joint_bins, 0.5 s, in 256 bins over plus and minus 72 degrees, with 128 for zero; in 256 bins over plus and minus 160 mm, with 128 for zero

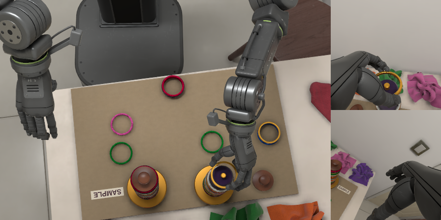R joints 132 28 -115 96 -88 67 -113, 563 -80 468, 0 0 -100, 100 0 0, 81, tips 13 -10 103, 18 89 104, 3 90 105, -11 90 102, -24 88 86. L joints 37 40 -29 92 29 -57 76, 664 263 244, 41 -48 -78, -81 -58 -7, 54, tips 13 -7 105, 20 -70 105, 5 -76 105, -9 -34 50, -18 -34 45. Torso joints 798. Camera 802 122 1370, -25 1 -97, 2 100 1

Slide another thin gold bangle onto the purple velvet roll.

128 128 128 128 128 128 128 255 128 128 128 128 128 128 128 128 128 128 128 128 128 128 128 122 125 127 121 123 138 128 124 128 128 128 128 128 128 128 128 128 128 128 128 128 128 128 128
